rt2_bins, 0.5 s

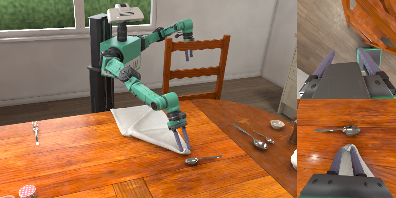R 662 -501 768, 49 -25 -84, -67 -72 -18, 26. L 404 329 916, 17 5 -99, 0 -100 -5, 80. Camera 937 -1568 1552, -36 82 -45, 91 42 4

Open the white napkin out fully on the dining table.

0 139 122 128 119 112 129 172 128 128 128 128 128 128 0
